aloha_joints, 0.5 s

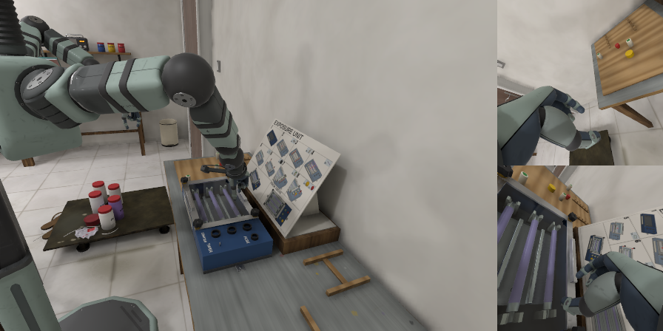R joints 127 65 10 106 6 3 -82, 464 -364 926, 1 0 -100, 92 39 0, 23, tips 12 15 104, 13 64 105, 5 37 62, -8 34 56. L joints 141 49 27 134 42 26 -21, 442 248 1042, 0 0 -100, -100 -1 0, 23, tips 13 -15 105, 13 -64 105, 5 -37 62, -8 -34 55. Torso joints 836. Base. Camera -109 -856 1376, 72 56 -42, 63 -78 4
[2.455, 0.847, 0.472, 2.336, 0.730, 0.447, -0.370, 0.28, 0.013, -0.015, 0.105, 0.013, -0.064, 0.105, 0.005, -0.037, 0.062, -0.008, -0.034, 0.055, 2.212, 1.138, 0.176, 1.848, 0.098, 0.051, -1.428, 0.29, 0.012, 0.015, 0.104, 0.013, 0.064, 0.105, 0.005, 0.037, 0.062, -0.008, 0.034, 0.056, 0.836, 0.000, 0.000, 0.000]

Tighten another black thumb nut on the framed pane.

[2.457, 0.848, 0.472, 2.338, 0.730, 0.447, -0.371, 0.28, 0.013, -0.015, 0.105, 0.013, -0.064, 0.105, 0.005, -0.037, 0.062, -0.008, -0.034, 0.055, 2.039, 0.886, 0.347, 1.937, 0.038, 0.059, -1.487, 0.29, 0.012, 0.015, 0.104, 0.013, 0.064, 0.105, 0.005, 0.037, 0.061, -0.008, 0.034, 0.056, 0.835, 0.000, 0.000, 0.000]
